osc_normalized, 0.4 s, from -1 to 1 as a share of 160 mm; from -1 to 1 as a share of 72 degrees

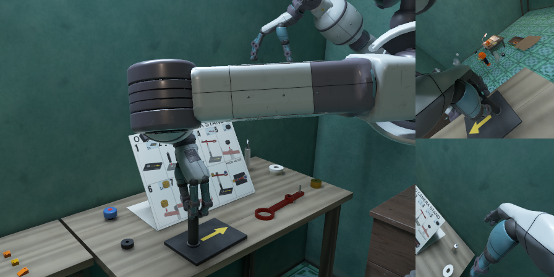R 592 -383 467, 0 0 -100, 100 0 0, 119, tips 21 -14 152, 34 130 154, 9 130 155. L 546 251 126, 0 1 -100, 90 -44 0, 25, tips 21 -36 153, 34 -80 155, 9 -82 155. Camera 34 1042 627, 48 -82 -31, -86 -51 1

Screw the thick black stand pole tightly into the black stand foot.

[-0.002, -0.003, 0.000, 0.000, 0.000, 0.000, -1.00, 0.000, 0.000, 0.000, 0.000, 0.000, 0.000, 0.000, 0.000, 0.000, -0.008, -0.012, -0.003, -0.002, -0.003, 0.675, 0.31, 0.002, 0.057, 0.000, 0.000, -0.047, 0.000, 0.000, -0.060, 0.002]
